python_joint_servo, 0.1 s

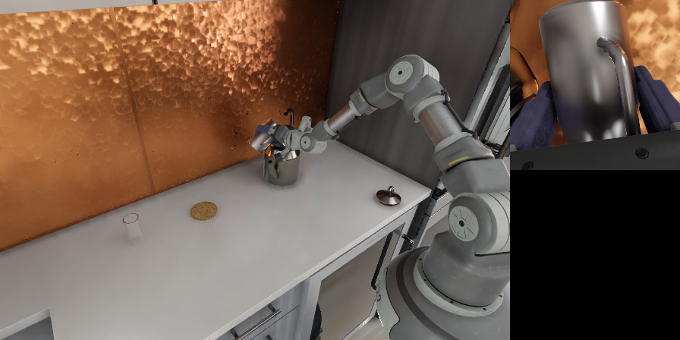R joints 73 58 31 97 -13 -40 31, 527 -533 215, 76 -60 -25, 54 37 75, 73. Torso joints 308. Camera 400 489 751, 14 -82 -56, -99 -17 0
arm.servo_j([1.273, 1.015, 0.545, 1.685, -0.226, -0.706, 0.545])
arm.gripper.move(0.073)
torso.move(0.308)

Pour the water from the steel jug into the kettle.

arm.servo_j([1.376, 1.065, 0.646, 1.687, -0.374, -0.716, 0.687])
arm.gripper.move(0.063)
